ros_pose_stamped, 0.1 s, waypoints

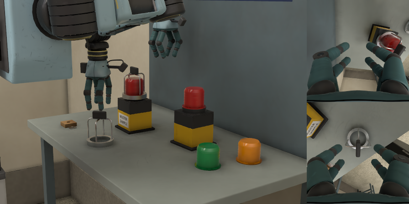R 289 132 131, 0 0 -100, -65 -76 0, 63, tips 19 -39 131, 19 40 131, -19 39 131, -19 -39 131. L 584 216 255, 0 0 -100, -98 -18 0, 33, tips 19 24 131, 19 -25 131, -19 -24 131, -19 24 131. Base. Camera -269 -1104 453, 51 83 -23, 85 -52 0
right_pose: {position: {x: 0.2887, y: 0.1320, z: 0.1309}, orientation: {x: -0.937, y: 0.348, z: 0.001, w: 0.001}}
right_gripper: {position: 0.0630}
right_thumb: {thumb_x: 0.0190, thumb_y: -0.0393, thumb_z: 0.1307}
right_index: {index_x: 0.0186, index_y: 0.0400, index_z: 0.1307}
right_middle: {middle_x: -0.0186, middle_y: 0.0390, middle_z: 0.1308}
right_ring: {ring_x: -0.0186, ring_y: -0.0393, ring_z: 0.1307}
left_pose: {position: {x: 0.5845, y: 0.2155, z: 0.2551}, orientation: {x: -0.768, y: 0.641, z: 0.002, w: 0.000}}
left_gripper: {position: 0.0331}
left_thumb: {thumb_x: 0.0186, thumb_y: 0.0244, thumb_z: 0.1310}
left_index: {index_x: 0.0186, index_y: -0.0249, index_z: 0.1308}
left_middle: {middle_x: -0.0186, middle_y: -0.0244, middle_z: 0.1311}
left_ring: {ring_x: -0.0186, ring_y: 0.0245, ring_z: 0.1313}
base: {forward: 0.0000, left: 0.0000, turn_left: 0.000}

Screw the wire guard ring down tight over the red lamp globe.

right_pose: {position: {x: 0.2891, y: 0.1323, z: 0.1218}, orientation: {x: -0.937, y: 0.351, z: 0.003, w: -0.001}}
right_gripper: {position: 0.0398}
right_thumb: {thumb_x: 0.0191, thumb_y: -0.0268, thumb_z: 0.1307}
right_index: {index_x: 0.0186, index_y: 0.0276, index_z: 0.1307}
right_middle: {middle_x: -0.0186, middle_y: 0.0267, middle_z: 0.1308}
right_ring: {ring_x: -0.0186, ring_y: -0.0269, ring_z: 0.1307}
left_pose: {position: {x: 0.5846, y: 0.2151, z: 0.2552}, orientation: {x: -0.769, y: 0.639, z: 0.002, w: 0.001}}
left_gripper: {position: 0.0336}
left_index: {index_x: 0.0186, index_y: -0.0256, index_z: 0.1304}
left_middle: {middle_x: -0.0186, middle_y: -0.0242, middle_z: 0.1308}
left_ring: {ring_x: -0.0186, ring_y: 0.0241, ring_z: 0.1309}
base: {forward: 0.0004, left: -0.0004, turn_left: -0.001}
